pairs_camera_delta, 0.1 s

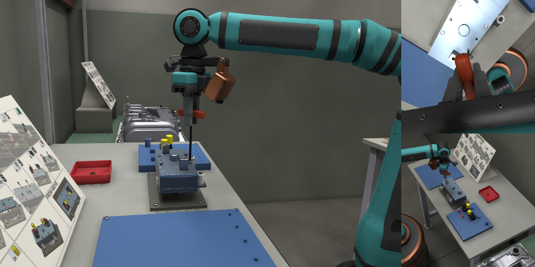R -24 -34 811, -3 97 23, 50 -19 84, 17. Camera 1241, 3 -97 -23

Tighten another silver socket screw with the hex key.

position x=+0 y=+0 z=+0 rotation rx=-0.2 ry=+5.3 rz=+1.3 grip=-17
